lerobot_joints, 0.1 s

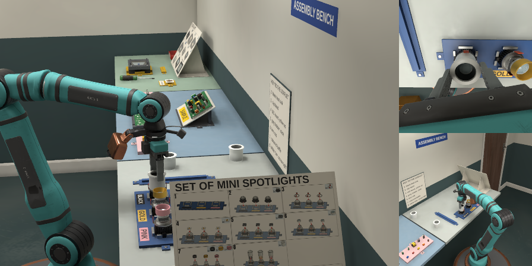R joints 28 -25 123 0 83 143, 360 -159 98, 0 0 -100, 16 -99 0, 58. Base. Camera 118 -1952 858, 20 92 -33, 98 -21 -1
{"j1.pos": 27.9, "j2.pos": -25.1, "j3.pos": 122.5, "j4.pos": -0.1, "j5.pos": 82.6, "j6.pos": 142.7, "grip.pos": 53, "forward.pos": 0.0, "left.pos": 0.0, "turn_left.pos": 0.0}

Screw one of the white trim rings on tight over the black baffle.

{"j1.pos": 27.9, "j2.pos": -25.1, "j3.pos": 122.6, "j4.pos": -0.1, "j5.pos": 82.5, "j6.pos": 165.2, "grip.pos": 48, "forward.pos": 0.1, "left.pos": 0.2, "turn_left.pos": 0.0}
